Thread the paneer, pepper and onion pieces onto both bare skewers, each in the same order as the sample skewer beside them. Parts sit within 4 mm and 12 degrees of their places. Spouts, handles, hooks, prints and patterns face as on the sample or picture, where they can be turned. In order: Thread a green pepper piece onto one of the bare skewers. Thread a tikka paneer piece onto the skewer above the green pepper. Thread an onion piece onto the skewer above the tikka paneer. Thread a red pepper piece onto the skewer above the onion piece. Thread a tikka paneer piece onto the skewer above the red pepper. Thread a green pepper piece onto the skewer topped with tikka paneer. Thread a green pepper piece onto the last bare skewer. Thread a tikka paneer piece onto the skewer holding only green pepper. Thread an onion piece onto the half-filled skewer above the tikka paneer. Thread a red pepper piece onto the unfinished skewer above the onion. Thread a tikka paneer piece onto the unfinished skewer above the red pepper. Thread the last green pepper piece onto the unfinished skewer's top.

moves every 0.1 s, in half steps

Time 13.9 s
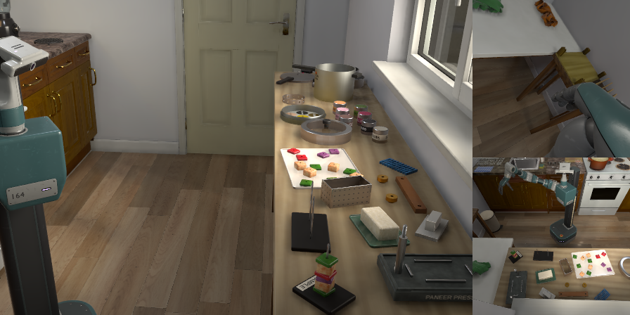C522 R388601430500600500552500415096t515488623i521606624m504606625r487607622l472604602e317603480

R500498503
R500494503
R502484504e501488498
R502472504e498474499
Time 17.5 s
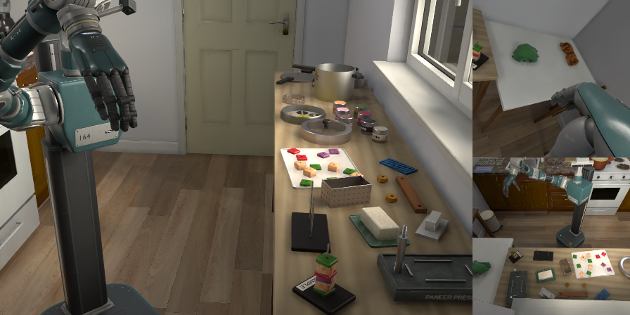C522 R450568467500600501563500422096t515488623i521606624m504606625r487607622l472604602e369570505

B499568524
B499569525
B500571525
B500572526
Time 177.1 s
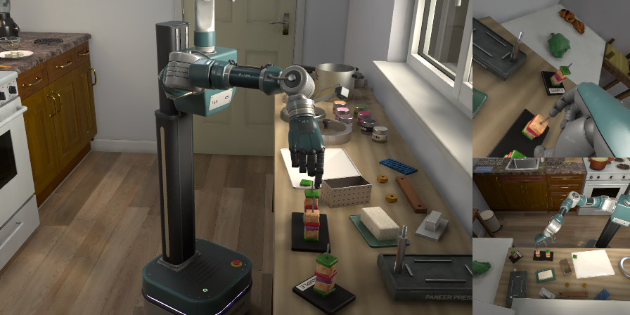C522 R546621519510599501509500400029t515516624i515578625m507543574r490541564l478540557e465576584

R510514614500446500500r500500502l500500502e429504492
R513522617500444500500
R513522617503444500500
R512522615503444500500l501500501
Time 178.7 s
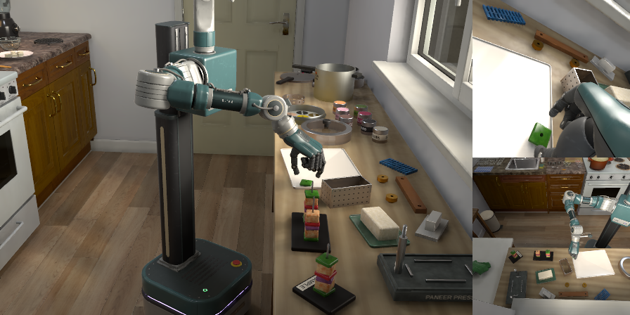C522 R553649584504599510595500469029t515516624i515578625m507543574r490541566l479540559e446588580

hold
hold
hold
R500500500
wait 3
R500506503500498500500
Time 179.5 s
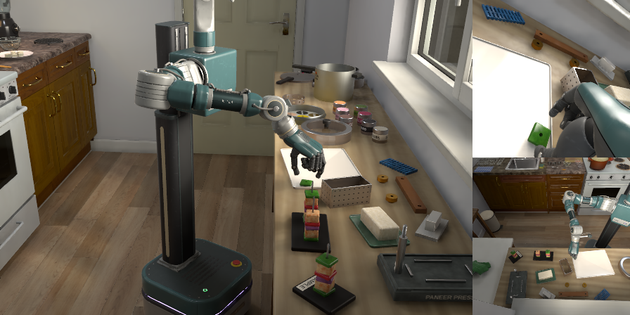C522 R553649584504599510595500469029t515516624i515578625m507543574r490541566l479540559e446588580

R500514503
R499520502499498502500
R497522503
R497520503500498500500
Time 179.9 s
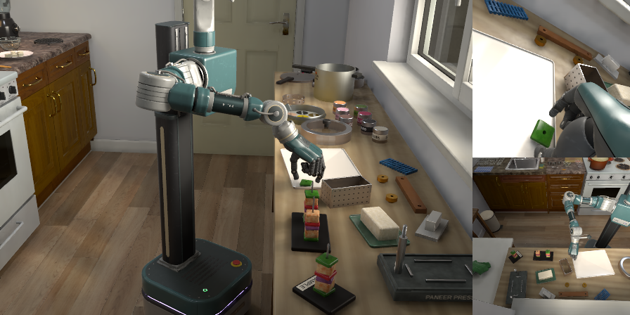C522 R553654584503600510595500470029t515516624i515578625m507543574r490541566l479540559e447589580

R497514503
R499506502
hold
hold
Rt500505500i500494500
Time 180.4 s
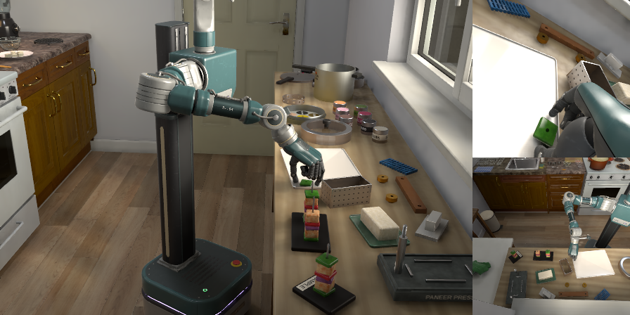C522 R553655584503599510596500471029t515516624i515577625m507543574r490541566l479540559e447590580

Rt500511500i500489500
Rt500512500i500488500
Rt500511500i501487500
Rt500499500i500495500
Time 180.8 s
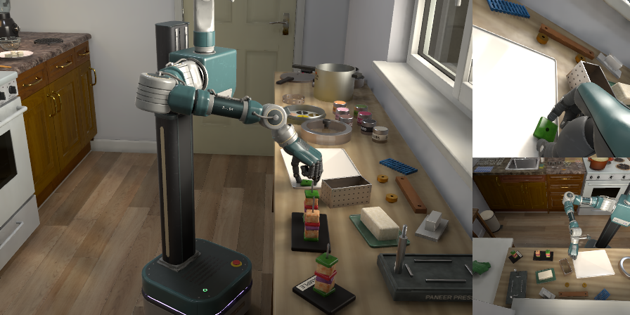C522 R553655584503599510596500471016t515525625i515569626m507543574r490541566l479540559e447590580

Rt500503499i501494498m500500499r500500499
Rt501509497i502491496m500500497r500500497l500500497
Rt501511497i501492497
Rt501512497i501491498m500500497r500500497
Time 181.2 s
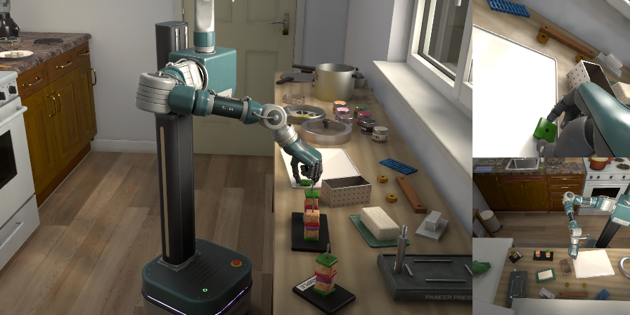C522 R552655584503599510596500471016t515524624i516567625m507543571r490541563l479540557e447590580

Rt501511498m500500497r500500497l501501498
Ri501490498m500500497l501501498
Rm500500497r500500497l501501498
Rm500500497l500500498
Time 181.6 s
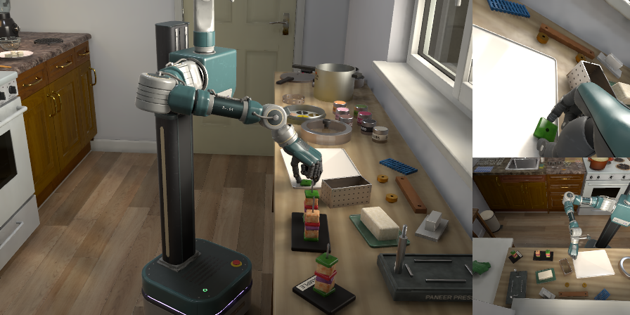C522 R553655584503599510596500471015t515525624i515567625m507543568r490541560l479541554e447590580

R500494503m500500497r500501497l500500498
R500482503e499490502
R500460503m500501498r500501498l500501498e497482503
R499442504
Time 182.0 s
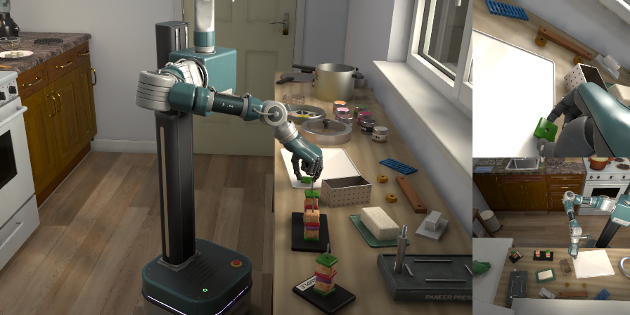C522 R553651584503599510596500471015t515525624i515567625m507544565r490541557l479541552e447588580

R498426496500510500500
R497412482500530500500m500501499r499501499
R495416452500546500500
R490440417499554502500e502474507
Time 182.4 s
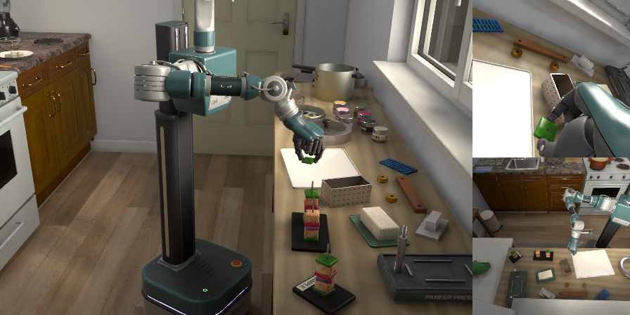C522 R552634578505599509588500452015t515525624i515567625m507545563r490542556l478542551e445583581

R487460392499558502500e506480505
R487464383500560500500e515482504
R487466383500560500500e523484503
R487466383497558500500e536484503
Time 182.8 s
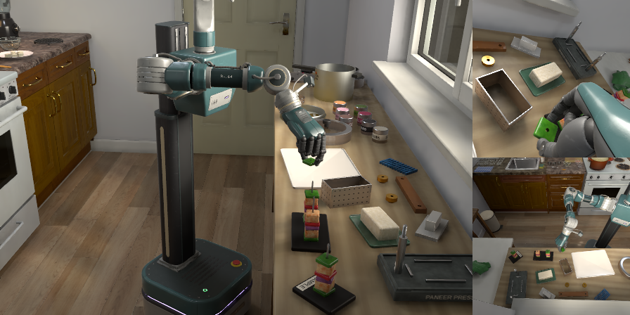C522 R549626553508599507559501419016t515526624i515567625m507545563r490542556l478542551e448579582

R487468383497558500500e546484504
R488468382497560500500e559484507
R487474386499558502500e571490508
R488484395499554502500e581500509
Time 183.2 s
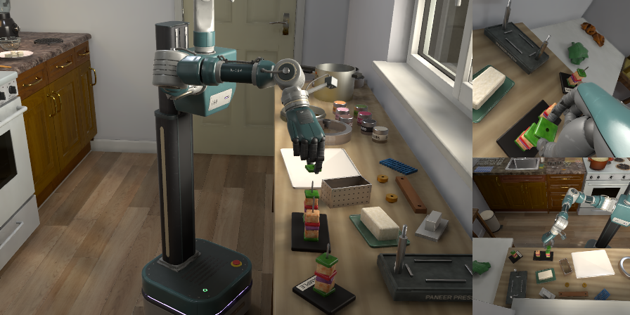C522 R546620527510599503518501402016t515526624i515567625m507545563r490542556l478542551e460575584

R489494409497546500500e581508509
R492506427497538500500
R493512445497526500500
R496512463
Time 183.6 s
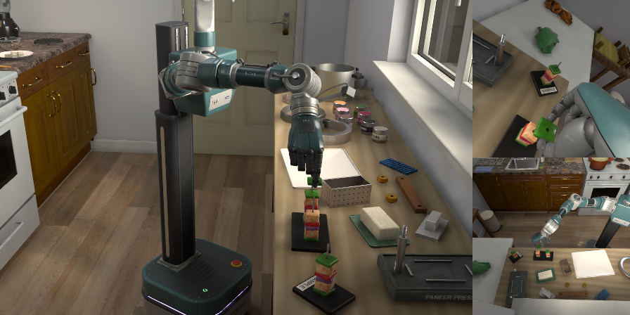C522 R545620510511599500490501401015t515526624i515567625m507545563r490542556l478542551e475578586

R496508479
hold
hold
hold
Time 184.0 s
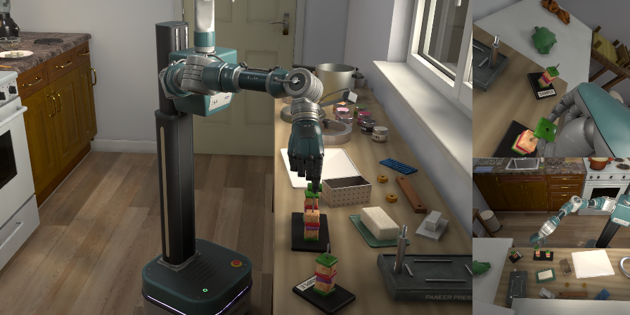C522 R544621507511599499489501401015t515526624i515567625m507545563r490542556l478542551e477579586

hold
R499508504
R501516506
R499516504
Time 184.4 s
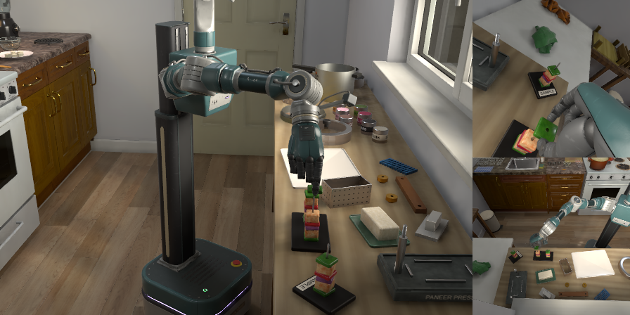C522 R544623507511599499489500401015t515526624i515567625m507545563r490542556l478542551e477580586

R499512504
R498510506
R499510504
R499508504
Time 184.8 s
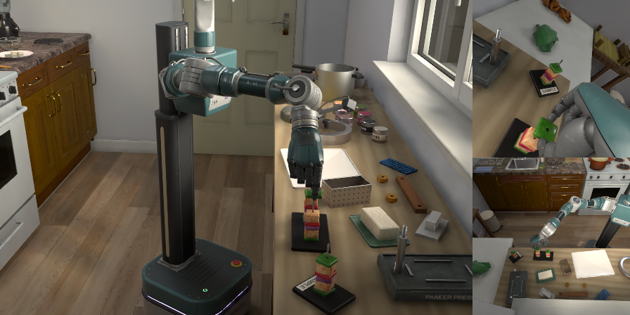C522 R544626507511599499489500401015t515526624i515567625m507545563r490542556l478542551e476581585

R499506504
R499506504
R499508504
hold
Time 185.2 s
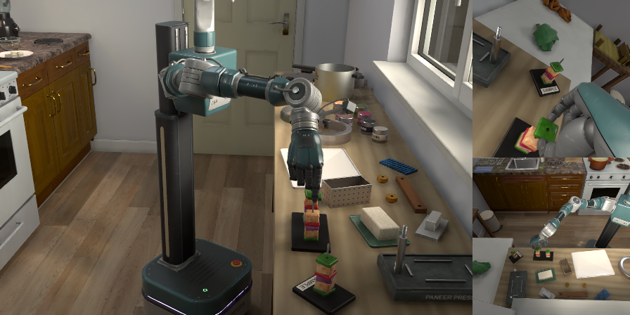C522 R544627507511599499489500401015t515526624i515567625m507545563r490542556l478542551e476582585

hold
hold
Rt500505499i501495499
R499502504t500501500i500499500
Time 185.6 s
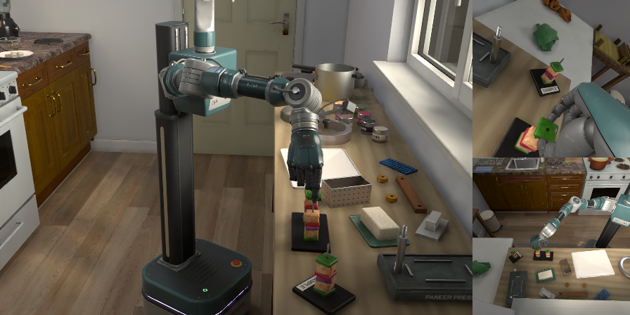C522 R544627507511599499489500401016t515525624i515567625m507545563r490542556l478542551e476582585

R499500504t500499500i500501500
R499496504t500498500i500501500
R499490504t500498500i500502500
R499484504
R499480504t500499500
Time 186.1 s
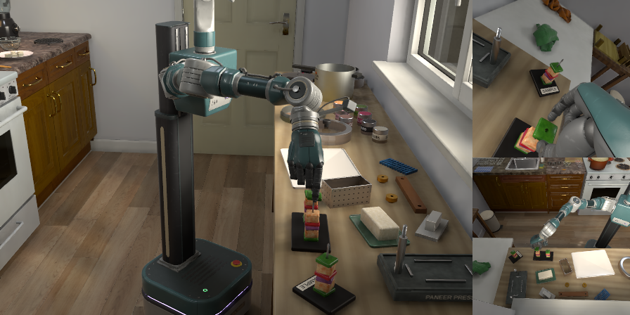C522 R544626507510599499489500401020t515523624i515570625m507545563r490542556l478542551e476581585

R499482504i500501500m500499504r500498502l500498502
Ri500501500m500498507r500498506l501497503
R499496504m500498507l500498505
Rm499500506
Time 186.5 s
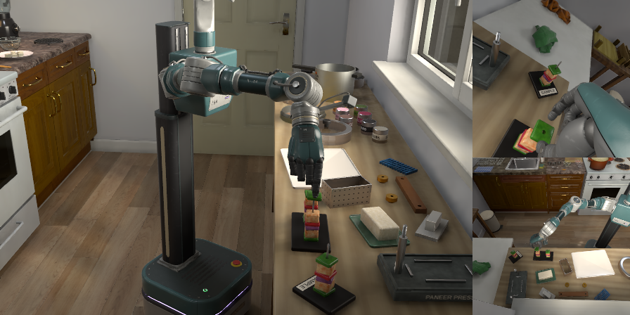C522 R544624507511599499489500401020t515522624i515571625m507543570r490540561l478539554e477581586

Rm499500502r500500502l500500502
Rm500500502r500500502l501500502
Rm500500502r500500502
Rr500500502l501500502
R498498506r500500502
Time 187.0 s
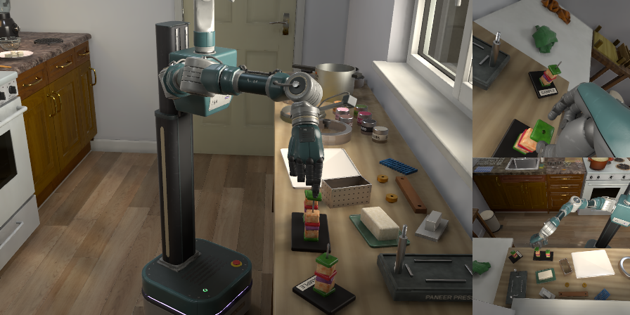C522 R544624507511599499489500401020t515522624i515571625m506543573r490540565l479539558e477581586

Rl500500502
Rr500500501
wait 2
Rt500505500i500494500
R497498503t500511500i501489500
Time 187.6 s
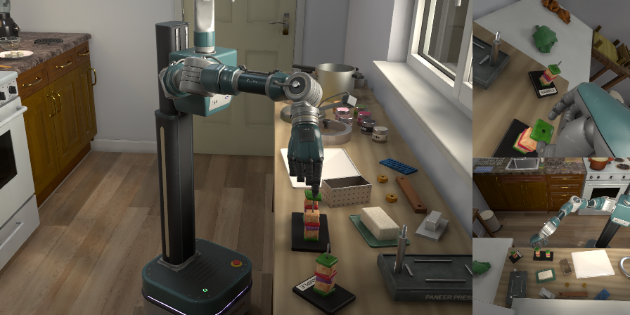C522 R544624507511599499489500401019t515523624i515570626m506543574r490540566l478539560e476580586

Rt500503499i500496499l501500499
Rt501508498i501492498m500500498r500500498l501501498
R499498504499500502500t500502500i500496500m500500501r501500500l501500500
Rt500501501i500498501r500500501l500500501
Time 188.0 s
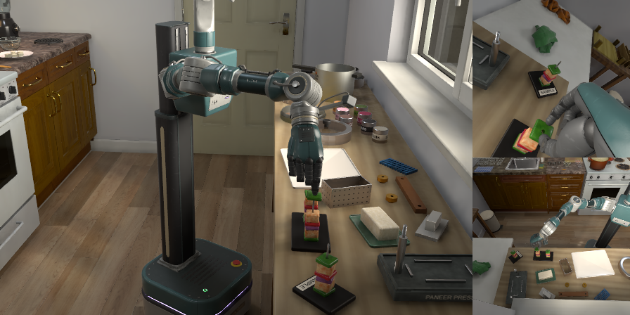C522 R544624507510599499489500401005t515532623i516560625m506543573r490540565l479539559e476580586

Rt500500501i500500501r500500501
Rt500499500i500499500
R499500504t500501500i500499500
R499502504t500502499i500497499
R499506504t501506499i501494498m500500497r500500498l500500498
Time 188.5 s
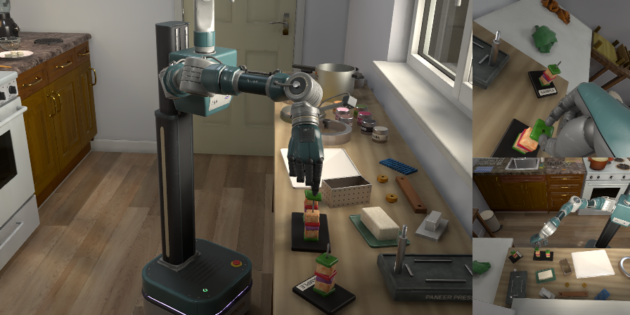C522 R544624507510600499489500401004t515532624i516559625m506543575r490540566l479539560e477581586

R497510503t500501500i500501500m500501500r499500500l501500500
R497514503i500501500r499500500l501500500
R499524504t499497501i499503501m500500499r500500499l500500499
R499534504e501510498
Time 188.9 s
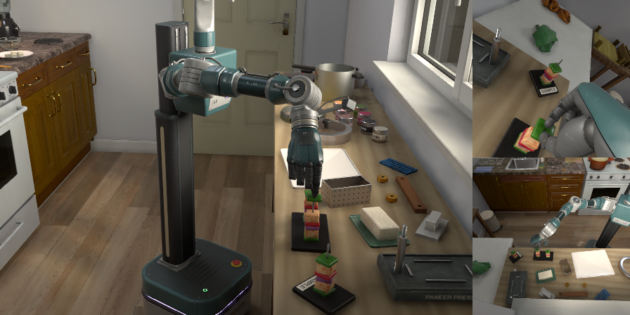C522 R544626507510599498489500401001t516534624i516557624m506544574r490540565l479539559e476582585

R497538503
R497536503t500499500
R497530503
R497522503
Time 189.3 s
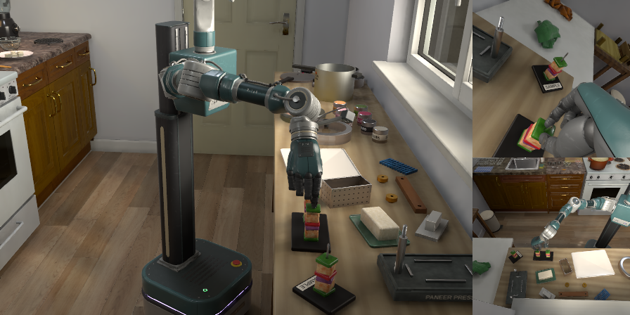C522 R544633507510599498489500401002t515533624i516557624m506544572r490540564l478539558e476583584

R497516503
R497512503
R497510503
hold
hold
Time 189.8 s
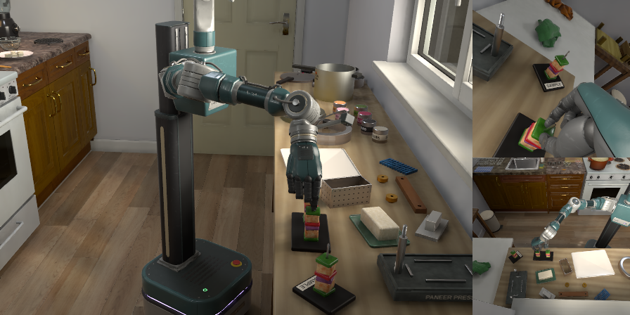C522 R544634507510599498489500401002t515533624i516557624m506544572r490540564l478539558e475584584

R499502504t500498501i500504501
R499490504t500492501i499511501m500500501r500500501l500500501
R499470504t500485501i499518501m500500502r500500502
R499448507t500485500i499517500l501500502
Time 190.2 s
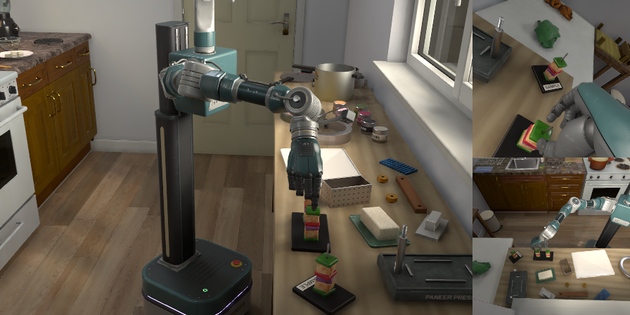C522 R544630507510599499489500401019t515523625i515571625m506544574r490540566l478539559e476583585

R495426522
R488418540e477458507
R483438569e449456502
R477468595e430466497
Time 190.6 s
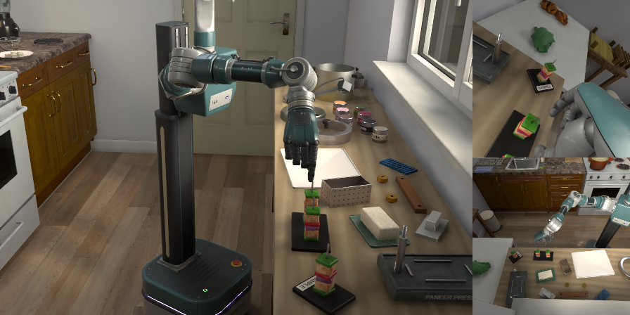C522 R542616518510599498489499401029t515516624i515578625m506544574r490540566l479539560e469574585

R474484608e427478498
R474490615e434496495
R476490609e448506494
R480492594
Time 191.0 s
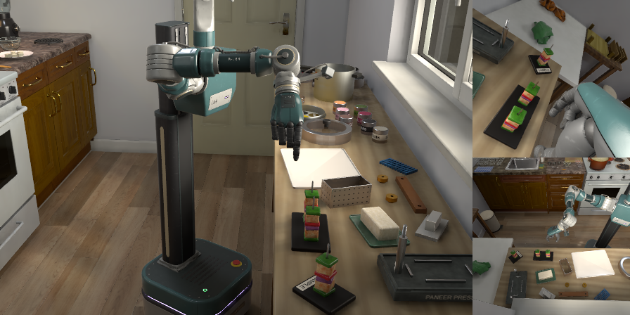C522 R536614541510599498489499401029t515516624i515578625m506544574r490540566l479539560e454572585

R486494571
R491496549
R496496527
R498498512
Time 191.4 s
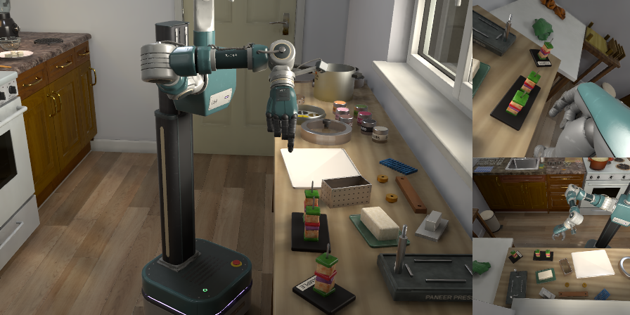C522 R535613549510599498489499401029t515516624i515578625m506544574r490540566l479539560e450572585

hold
hold
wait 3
R500500503
hold
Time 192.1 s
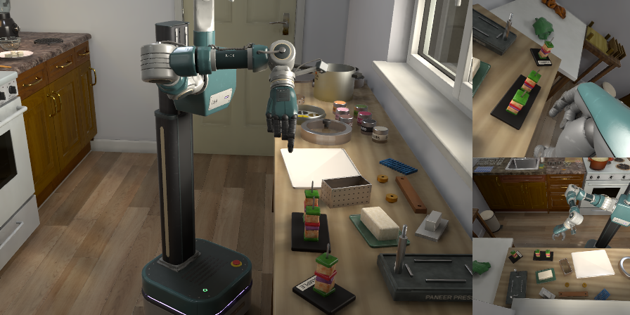C522 R535614549510600499489500401029t515516624i515578625m506544574r490540566l479539560e450572585

hold
hold
hold
hold
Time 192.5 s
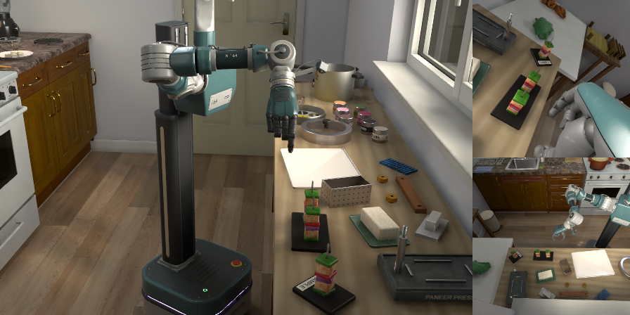C522 R535614549510600499489500401029t515516624i515578625m506544574r490540566l479539560e450572585

hold
hold
hold
hold
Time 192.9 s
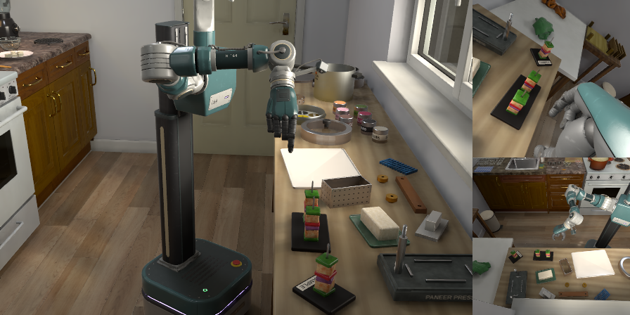C522 R535614549510600499489500401029t515516624i515578625m506544574r490540566l479539560e450572585

done
